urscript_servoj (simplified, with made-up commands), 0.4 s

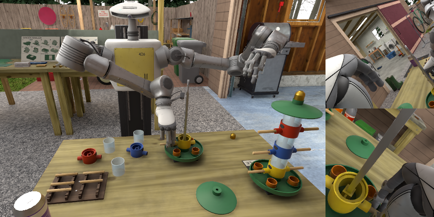R joints 99 24 -102 111 53 -76 124, 590 99 64, 1 2 -100, 100 -8 1, 4, tips 17 39 134, 26 60 136, 7 60 135, -11 47 60. L joints 15 78 22 106 123 -69 -29, 552 434 312, 29 -40 -87, -51 70 -50, 66, tips 12 -10 134, 25 -92 136, 7 -92 135, -11 -44 72. Torso joints 573. Base. Camera 1238 -66 513, -89 19 -41, 20 98 1
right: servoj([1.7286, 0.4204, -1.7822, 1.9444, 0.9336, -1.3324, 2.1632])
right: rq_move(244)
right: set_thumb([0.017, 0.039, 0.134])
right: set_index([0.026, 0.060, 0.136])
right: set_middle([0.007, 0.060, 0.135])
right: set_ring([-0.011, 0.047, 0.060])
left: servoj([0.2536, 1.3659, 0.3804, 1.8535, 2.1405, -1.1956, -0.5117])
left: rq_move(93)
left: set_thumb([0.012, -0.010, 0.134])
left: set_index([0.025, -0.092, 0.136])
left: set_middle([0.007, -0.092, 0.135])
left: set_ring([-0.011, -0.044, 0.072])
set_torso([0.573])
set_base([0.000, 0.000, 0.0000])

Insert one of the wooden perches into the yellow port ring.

right: servoj([1.7282, 0.4220, -1.7824, 1.9454, 0.9330, -1.3321, 2.1629])
right: rq_move(207)
right: set_thumb([0.015, 0.031, 0.134])
right: set_index([0.026, 0.070, 0.136])
right: set_middle([0.007, 0.069, 0.136])
right: set_ring([-0.011, 0.045, 0.063])
left: rq_move(92)
left: set_ring([-0.011, -0.044, 0.071])
set_base([0.000, 0.000, -0.0003])
